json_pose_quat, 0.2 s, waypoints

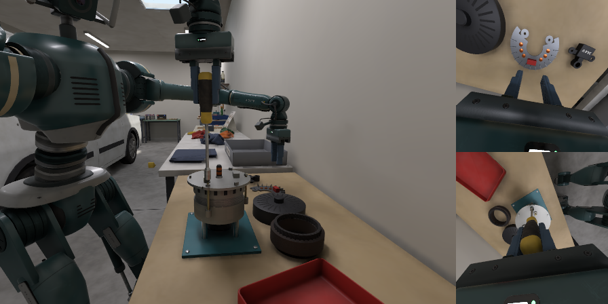R 434 -62 348, 0 2 -100, -100 -8 0, 29. L 574 339 133, 0 0 -100, -46 89 0, 38. Base. Camera 595 -518 327, -24 95 -19, 97 24 0
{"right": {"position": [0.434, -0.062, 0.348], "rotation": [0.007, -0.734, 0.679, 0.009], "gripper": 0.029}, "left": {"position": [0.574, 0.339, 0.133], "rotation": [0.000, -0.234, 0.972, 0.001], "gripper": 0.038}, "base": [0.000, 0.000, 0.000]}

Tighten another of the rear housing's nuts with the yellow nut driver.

{"right": {"position": [0.434, -0.062, 0.362], "rotation": [0.010, -0.836, 0.548, 0.006], "gripper": 0.000}}
